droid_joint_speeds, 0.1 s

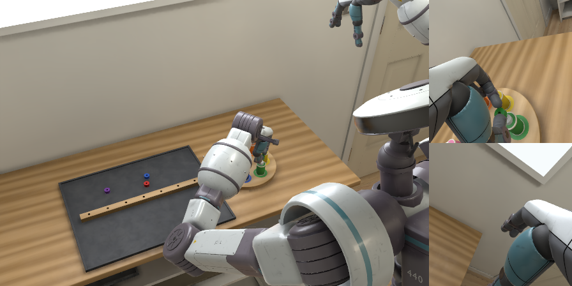R joints 103 63 -46 106 -112 99 -140, 695 -400 531, 0 0 -100, 99 -14 0, 119, tips 21 -14 152, 30 130 154, 6 130 155. L joints 66 19 -53 97 45 -71 6, 708 -112 98, 0 -3 -100, -62 78 -2, 5, tips 24 -39 134, 27 -73 136, 9 -55 85. Torso joints 494. Camera -356 694 1272, 66 -38 -64, -49 -87 1

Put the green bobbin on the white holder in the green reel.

[0.00, 0.00, 0.00, 0.00, 0.00, 0.00, 0.00, 0.00, 0.000, 0.000, 0.000, 0.000, 0.000, 0.000, 0.000, 0.000, 0.000, -0.02, -0.01, -0.01, -0.03, -0.01, 0.03, -0.02, 1.00, 0.000, 0.000, 0.000, 0.000, 0.000, 0.000, 0.000, 0.000, 0.000, 0.000]
